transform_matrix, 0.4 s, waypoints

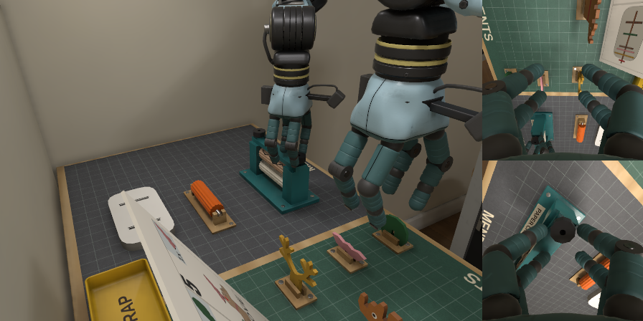R 370 -75 111, 0 0 -100, 55 84 0, 31, tips 19 -24 131, 19 23 131, -19 23 131, -19 -23 131. L 344 214 194, -1 0 -100, 94 33 -1, 40, tips 19 28 131, 19 -28 131, -19 -28 131, -19 28 131. Base. Camera 534 510 411, -11 -88 -46, -99 14 -3
right matrix: -0.835 0.550 -0.005 0.370 0.550 0.835 0.004 -0.075 0.006 0.001 -1.000 0.111; gripper: 0.031; thumb: 0.019 -0.024 0.131; index: 0.019 0.023 0.131; middle: -0.019 0.023 0.131; ring: -0.019 -0.023 0.131
left matrix: -0.334 0.943 -0.005 0.344 0.943 0.334 0.000 0.214 0.002 -0.005 -1.000 0.194; gripper: 0.040; thumb: 0.019 0.028 0.131; index: 0.019 -0.028 0.131; middle: -0.019 -0.028 0.131; ring: -0.019 0.028 0.131
base: 0.000 0.000 0.000

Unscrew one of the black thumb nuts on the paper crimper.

right matrix: 0.156 0.988 -0.003 0.351 0.988 -0.156 0.001 -0.082 0.000 -0.003 -1.000 0.111; gripper: 0.030; ring: -0.019 -0.022 0.131
